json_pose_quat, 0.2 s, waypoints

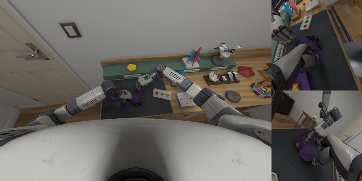R 440 -25 53, -21 40 -89, -41 79 45, 9, tips 12 17 125, 20 42 64, 5 40 64, -10 37 59, -21 38 54. L 342 72 23, -20 13 -97, -37 91 20, 0, tips 26 -73 104, 16 -105 124, 5 -40 64, -10 -38 59, -21 -38 54. Base. Head 0 62. Camera 113 0 670, 46 0 -89, 0 -100 0
{"right": {"position": [0.440, -0.025, 0.053], "rotation": [0.054, 0.232, -0.945, -0.225], "gripper": 0.009, "thumb": [0.012, 0.017, 0.125], "index": [0.020, 0.042, 0.064], "middle": [0.005, 0.040, 0.064], "ring": [-0.010, 0.037, 0.059], "little": [-0.021, 0.038, 0.054]}, "left": {"position": [0.342, 0.072, 0.023], "rotation": [0.088, 0.199, -0.972, -0.085], "gripper": 0.000, "thumb": [0.026, -0.073, 0.104], "index": [0.016, -0.105, 0.124], "middle": [0.005, -0.040, 0.064], "ring": [-0.010, -0.038, 0.059], "little": [-0.021, -0.038, 0.054]}, "base": [0.000, 0.000, 0.000], "head": [0.000, 1.090]}

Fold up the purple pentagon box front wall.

{"right": {"position": [0.424, -0.016, 0.067], "rotation": [0.061, 0.230, -0.939, -0.249], "gripper": 0.004, "thumb": [0.015, 0.021, 0.125], "index": [0.020, 0.041, 0.064], "ring": [-0.010, 0.037, 0.060], "little": [-0.021, 0.038, 0.055]}, "left": {"position": [0.342, 0.074, 0.019], "rotation": [0.090, 0.200, -0.971, -0.094], "thumb": [0.027, -0.073, 0.103], "index": [0.016, -0.106, 0.124], "middle": [0.006, -0.040, 0.064], "little": [-0.021, -0.037, 0.055]}}
